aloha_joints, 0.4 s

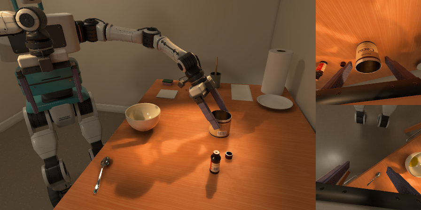R joints 104 8 -91 77 -77 94 -111, 474 8 214, 0 0 -100, 0 100 0, 128. L joints 77 54 -85 58 63 -53 43, 669 553 70, 49 29 -82, -50 87 0, 113. Torso joints 301. Camera 1158 26 508, -78 40 -47, 48 88 -5
[1.341, 0.938, -1.492, 1.006, 1.102, -0.927, 0.758, 0.88, 1.812, 0.141, -1.595, 1.348, -1.340, 1.632, -1.930, 1.00, 0.301]

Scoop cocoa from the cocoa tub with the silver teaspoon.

[1.300, 0.922, -1.487, 0.973, 1.102, -0.881, 0.757, 0.86, 1.812, 0.141, -1.595, 1.348, -1.340, 1.632, -1.930, 1.00, 0.301]
